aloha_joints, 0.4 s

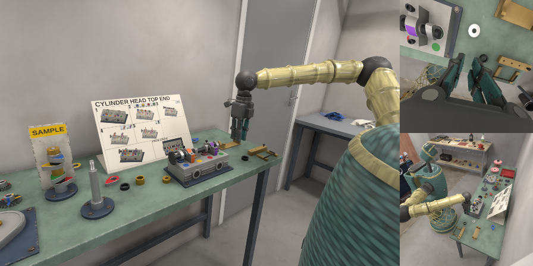R joints 135 53 54 118 114 80 55, 630 -254 133, 1 1 -100, -3 -100 -2, 19. Torso joints 534. Base. Camera 90 432 456, 71 -61 -35, -64 -77 5
[2.364, 0.934, 0.940, 2.051, 1.986, 1.400, 0.966, 0.17, 0.534, 0.000, 0.000, 0.000]

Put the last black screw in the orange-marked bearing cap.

[2.395, 1.105, 0.877, 2.031, 1.903, 1.477, 0.822, 0.17, 0.534, 0.000, 0.000, 0.000]
